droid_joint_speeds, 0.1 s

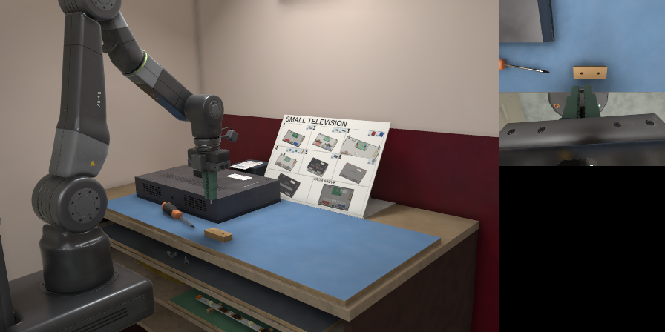R joints -5 21 108 0 52 0, 420 -35 128, 0 0 -100, 8 -100 0, 7. Torso joints 393. Base. Camera -351 -972 482, 68 70 -23, 71 -71 -4

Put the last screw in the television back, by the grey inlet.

[-0.01, 0.02, 0.04, 0.00, -0.06, 0.01, 1.00, 0.094, 0.000, 0.000, 0.00]
